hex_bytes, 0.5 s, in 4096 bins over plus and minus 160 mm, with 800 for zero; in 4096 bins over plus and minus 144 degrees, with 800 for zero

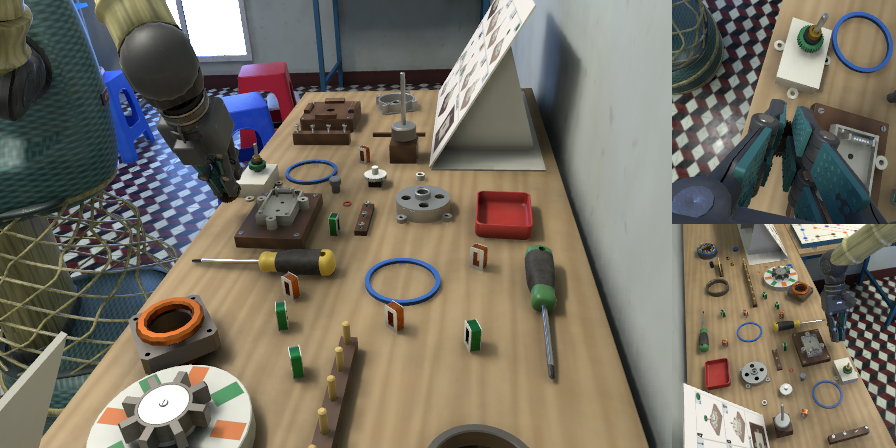R -196 351 757, 9 88 47, 98 0 -20, 9. Camera 423, -4 51 86, 100 8 0

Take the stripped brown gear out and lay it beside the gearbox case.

7237CF95D7FE80F800FFF
